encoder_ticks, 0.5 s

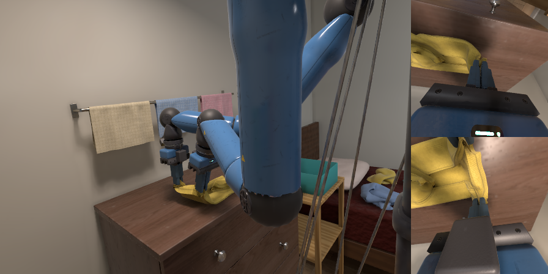R joints -32 31 72 0 -103 -148, 538 70 269, 1 1 -100, 0 100 1, 4. L joints -29 -5 120 -9 -98 27, 420 66 271, 32 0 -95, 0 100 0, 7. Torso joints 844. Base. Camera -107 534 558, 71 -68 -18, -70 -70 -10
1684,2402,2867,2048,881,361,4,1718,1988,3414,1946,929,2350,7,844,0,0,2048

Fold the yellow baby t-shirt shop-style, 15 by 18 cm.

1687,2401,2873,2048,875,358,1,1713,1987,3416,1942,931,2354,6,844,0,0,2048
